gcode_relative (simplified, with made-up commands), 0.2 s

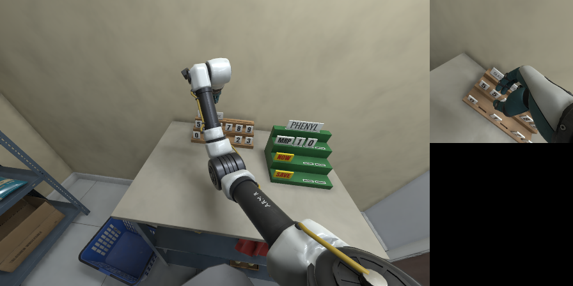R 666 -303 194, 7 11 -99, 91 -41 2, 18, tips 15 30 124, 24 63 125, 7 63 125, -10 40 66, -21 39 60. Base. Head -28 35. Camera 120 -46 513, 66 -38 -65, -47 -88 5

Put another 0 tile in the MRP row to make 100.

G91 G1 X8.5 Y12.1 Z-26.5 A-3.6 B2.4 C-3.6 S18.7
